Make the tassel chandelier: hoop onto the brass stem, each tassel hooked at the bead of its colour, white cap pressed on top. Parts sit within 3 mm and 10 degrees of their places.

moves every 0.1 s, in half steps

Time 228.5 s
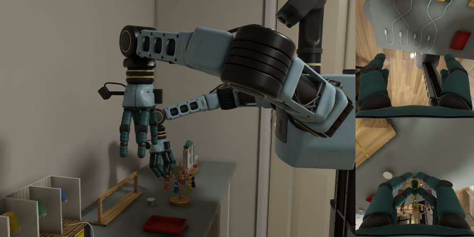C507 R491595593514598485572500569006t519489631i519511631m481512631r481488631e557520609 L482536445500600500514500599112t519566631i519434631m481434631r481566631e533493388

hold
hold
hold
hold
R501498498m500497499
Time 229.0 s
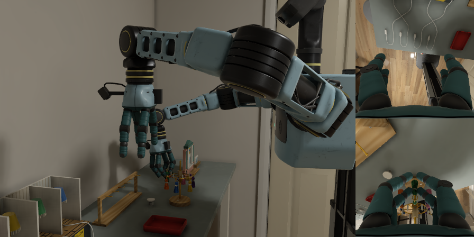C507 R491595593515598485572500569006t519489631i519511631m481512631r481488631e557520609 L482536445500600500514500599112t519566631i519434631m481434631r481566631e533493388

hold
hold
hold
R508502492
R513504486
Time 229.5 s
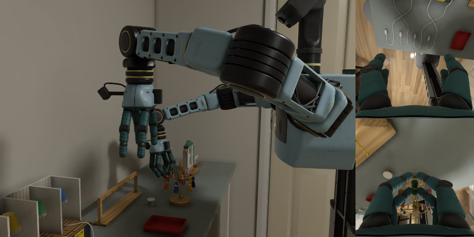C507 R491595592515598485572500569006t519489631i519511631m481512631r481488631e557520609 L482536445500600500514500599112t519566631i519434631m481434631r481566631e533493388

R518504483
R520504482
R517506485r500503499
R514508490
